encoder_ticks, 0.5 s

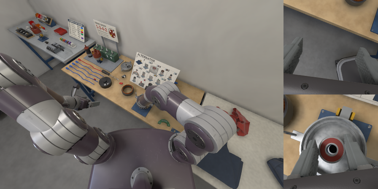R joints -34 9 86 64 70 -21 144, 441 -19 111, 56 -2 -83, -5 -100 0, 46. L joints 49 9 26 129 85 32 30, 341 334 259, 52 -20 -83, -36 -93 1, 94. Torso joints 827. Base. Head 0 58. Camera 11 1 868, 53 0 -85, 0 -100 0
1659,2155,3021,2779,2841,1812,3684,46,2605,2147,2347,3518,3014,2407,2387,94,827,0,0,2048,2047,2707

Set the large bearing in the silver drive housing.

1659,2210,3043,2718,2802,1806,3725,36,2605,2147,2349,3517,3017,2407,2383,94,828,0,0,2048,2047,2707
